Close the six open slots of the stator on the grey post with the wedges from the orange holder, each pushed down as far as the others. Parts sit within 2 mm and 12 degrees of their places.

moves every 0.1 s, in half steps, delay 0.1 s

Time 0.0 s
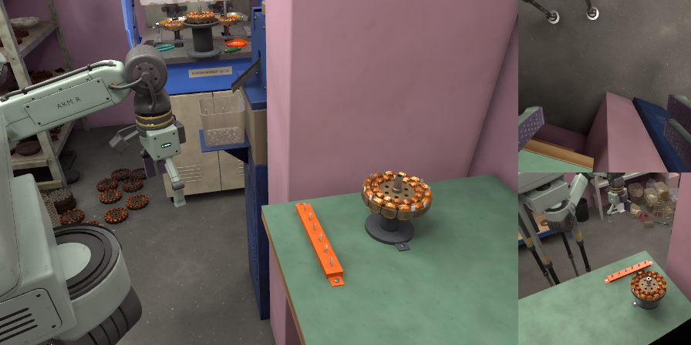C533 R451614411500600500448500586120e370579383

hold
B505501500
B515503500
B524506500
B525506500
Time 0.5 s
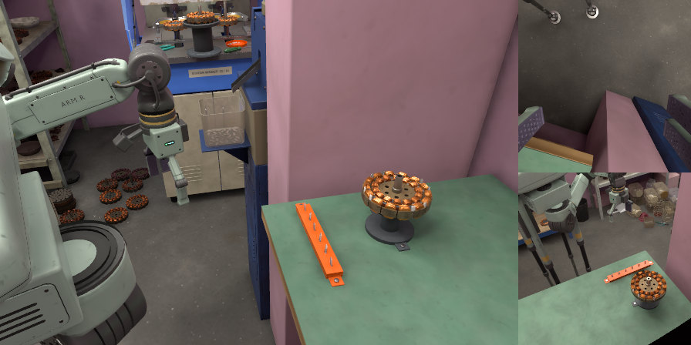C533 R455613415500600500448500586120e374579386

B514503500
hold
hold
hold
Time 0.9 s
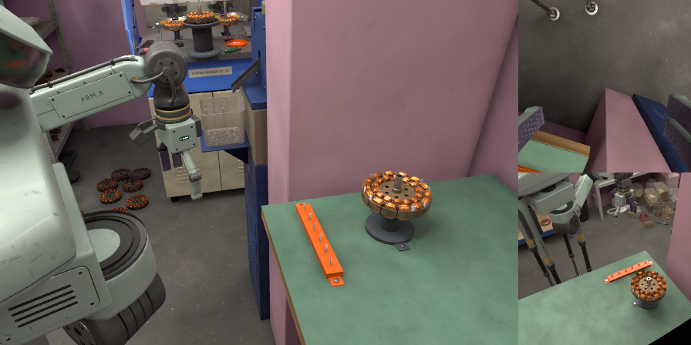C533 R458613417500600500448500586120e376579389

hold
hold
hold
R504492501500494500460
R512484502500486500460
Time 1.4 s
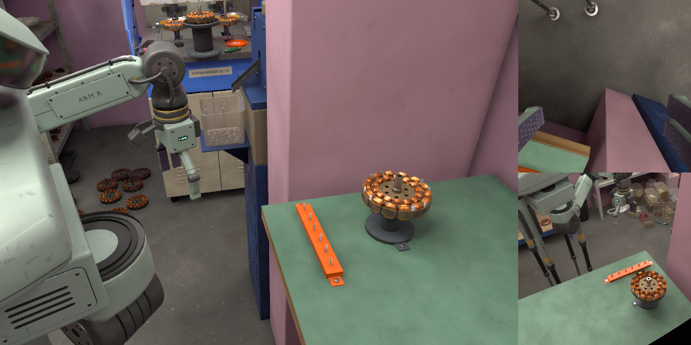C533 R458614417500600500448500586120e376578389

R535480504500476500460e526472517
R557482507500464500460e544484545
R584488510500454500460e565486564
R602496511500448500460e582488576
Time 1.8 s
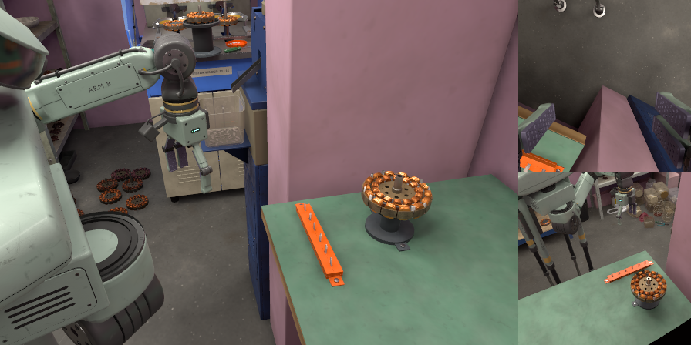C533 R466610418500600500432500573094e385574397

R615504514500444500460e594488577
R619510515500444498460e602502576
R623516515500444498460e608508571
R621520513502444498460e610510561
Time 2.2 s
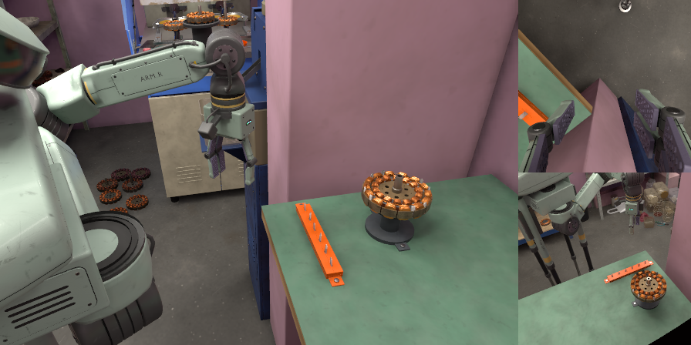C533 R490610421500600499409500541057e407573412

R617526513502444500460
R608532512502444500500
R588534511502448498500
R567536508502456498500e558524525
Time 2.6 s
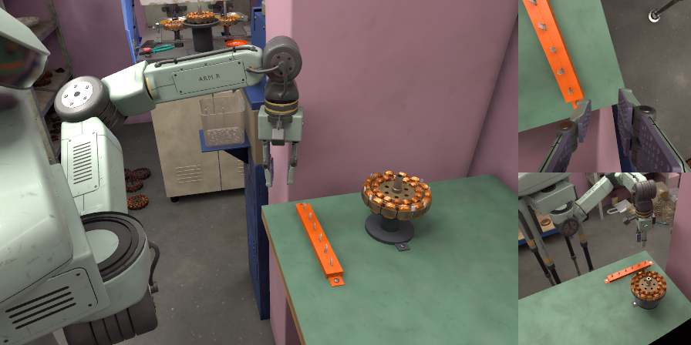C533 R515617424499600500400499498017e427572419

R539530507502470498500e533532522
R521526503500480498500
R504512501
R500504500
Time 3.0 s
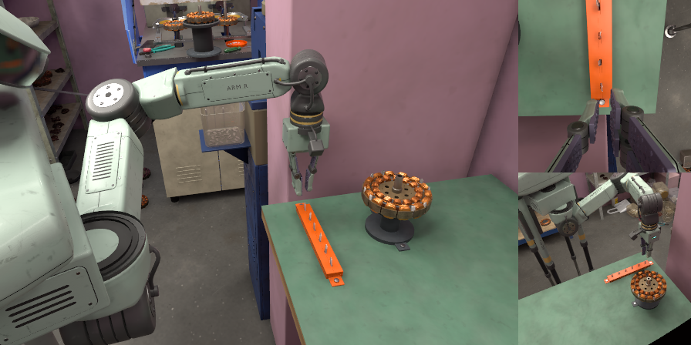C533 R521622425499600500402499482013e432576422

hold
hold
R502510498
R503520496
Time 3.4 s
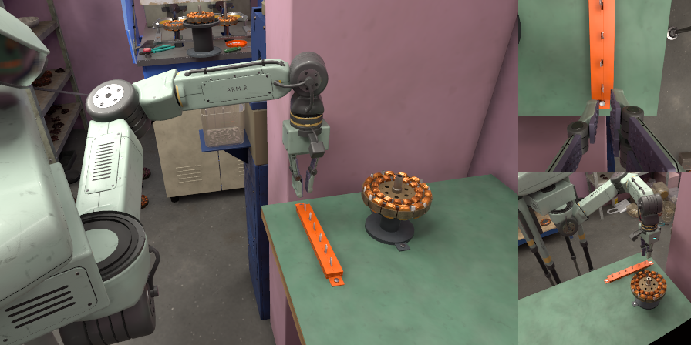C533 R521623425500600500402500482013e432576422

R505528495
R505526495
R504524498
R500520500
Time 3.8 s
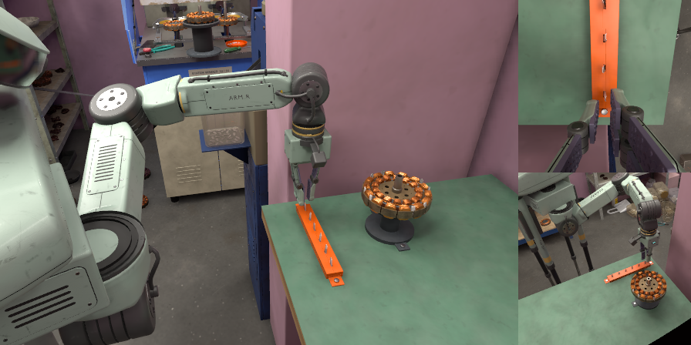C533 R522628424500600500402500482013e432579423

R500514500
R500508500500500500488
R500504500
hold
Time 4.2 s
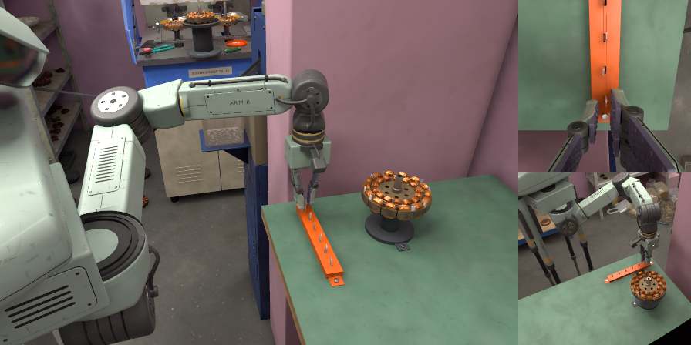C533 R522630424500600500402500482009e432580424

hold
hold
hold
hold
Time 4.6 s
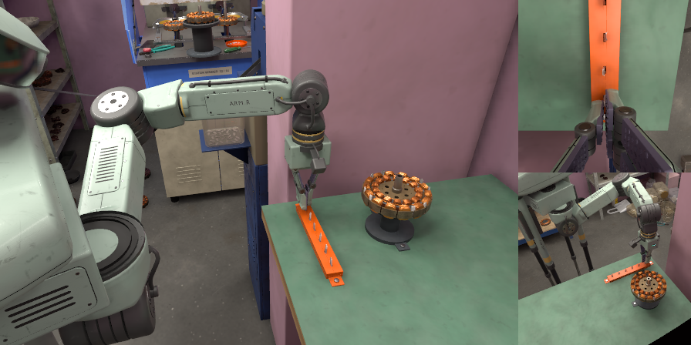C533 R522630424500600500402500482001e432580424

hold
hold
R500494500
R500488500
R502476498502508500500e501484494
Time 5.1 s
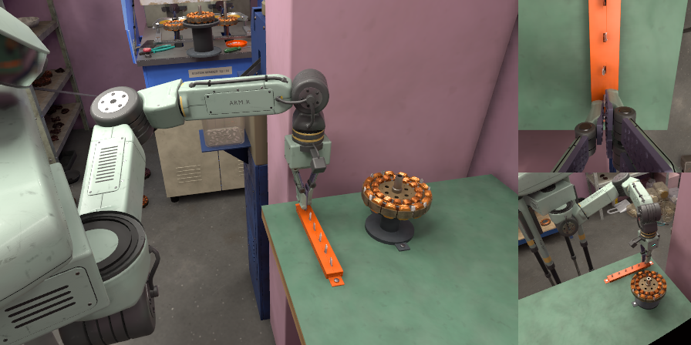C533 R522629424500600500402500482001e432580424

R504466498502520500500
R511454491500540500500
R522448483498560500500
R535446473500578500500e545494502
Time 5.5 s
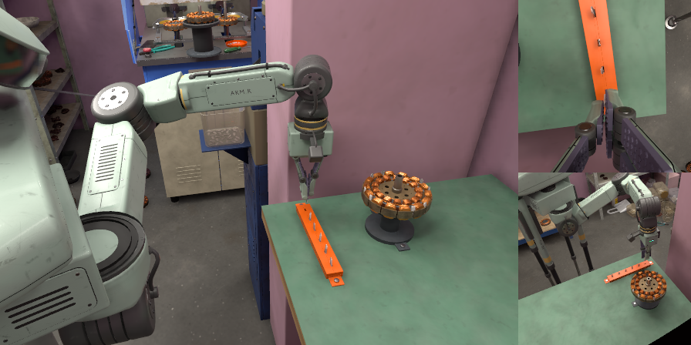C533 R524620422500600500400500509001e436578423

R544444464500592500500e559492501
R551446457502598500500e567496502
R555450455500602500500e575500501
R557458455500602500500e578500496
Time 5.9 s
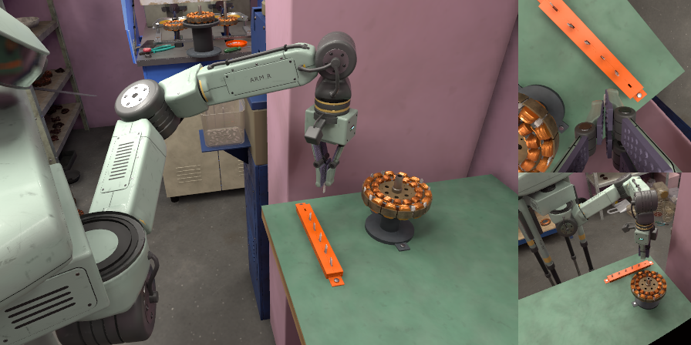C533 R536608413500600500435500576001e449577424

R559462454500600500500e580502492
R560464452500602500500e574486483
R562468450500602500500e567476475
R558478452502602498500e566486478
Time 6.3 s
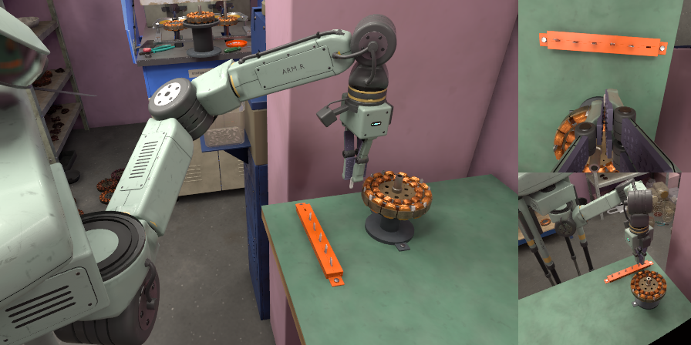C533 R547601404499600500494500600001e465574420

R551488459502598498500e561504484
R540500469500588500500e549512490
R529508476500570500500e527496489
R518512486500550498500e509496495
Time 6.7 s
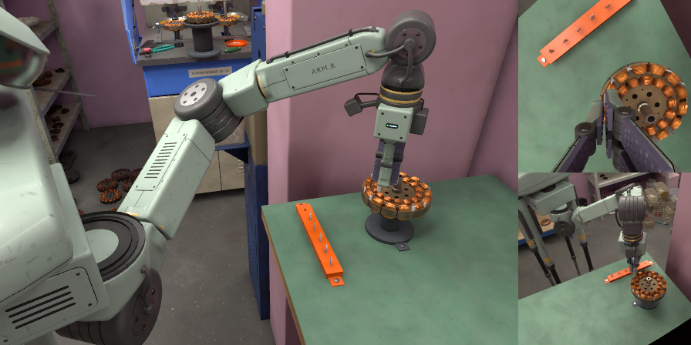C533 R556601397500600500553500585001e475574417

R507512493500532498500e502500500
R502508500500516500500
hold
R500500500500500500500
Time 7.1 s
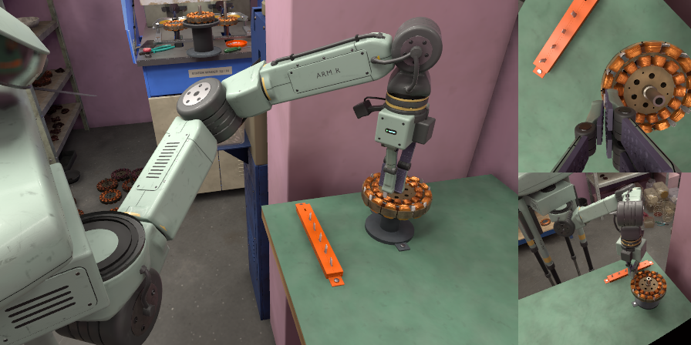C533 R557602396500600500566500575001e476575417

hold
hold
R500508500
R500516498
R500522498
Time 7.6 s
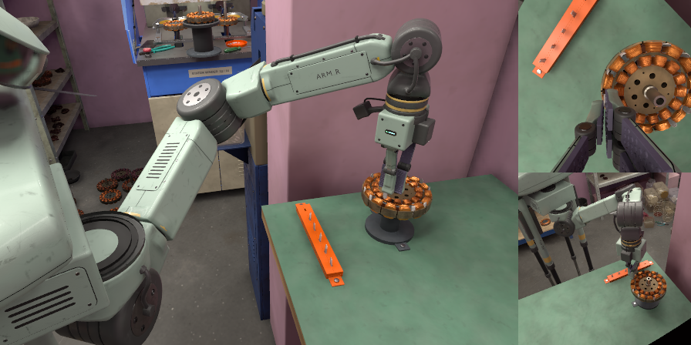C533 R557604396500600500565500576001e475576418

R500520500
R500520500
R500518500
R500516500
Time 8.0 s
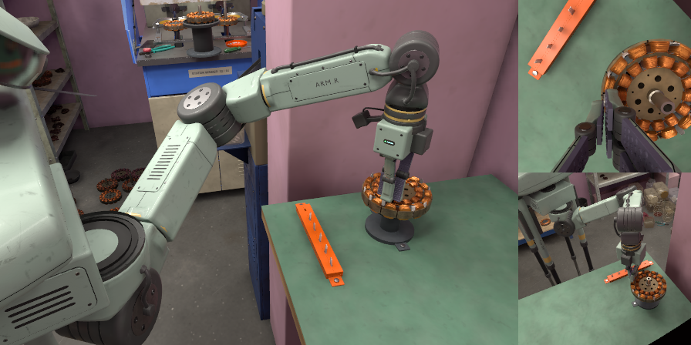C533 R557608396500600500565500576001e475578419

R500512500
hold
hold
hold
